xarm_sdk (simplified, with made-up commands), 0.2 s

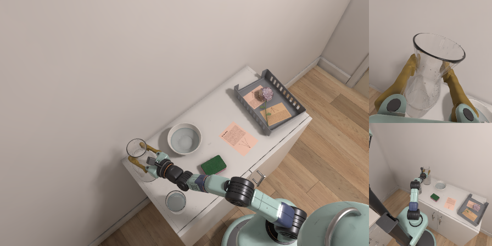R 584 231 997, 94 27 -19, 27 -96 -2, 52. Camera 137 300 1965, 39 -26 -88, -64 -77 -6
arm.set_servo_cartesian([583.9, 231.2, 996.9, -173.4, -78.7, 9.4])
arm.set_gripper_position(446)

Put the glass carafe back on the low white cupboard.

arm.set_servo_cartesian([583.9, 231.5, 996.8, -173.5, -78.7, 9.5])
arm.set_gripper_position(787)
